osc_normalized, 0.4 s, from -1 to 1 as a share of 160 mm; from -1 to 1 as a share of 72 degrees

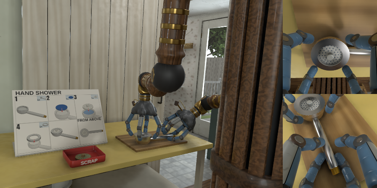R 574 3 44, 16 75 -64, 60 -59 -54, 39, tips 0 -29 179, 29 0 178, 0 30 179, -30 0 179. L 543 157 59, 0 0 -100, 85 -53 0, 102, tips 0 61 178, 61 0 179, 0 -61 178, -61 0 179. Camera -520 546 416, 94 -32 -13, -32 -95 6

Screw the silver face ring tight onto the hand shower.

[0.000, 0.000, 0.000, 0.000, 0.000, 0.000, 0.75, 0.000, 0.000, 0.000, 0.000, 0.000, 0.000, 0.000, 0.000, 0.000, 0.000, 0.000, 0.000, 0.000, 0.000, 0.000, -0.005, -0.004, 0.017, -0.03, 0.000, -0.019, 0.003, -0.024, 0.000, -0.001, 0.000, 0.020, 0.003, 0.027, 0.000, 0.000]
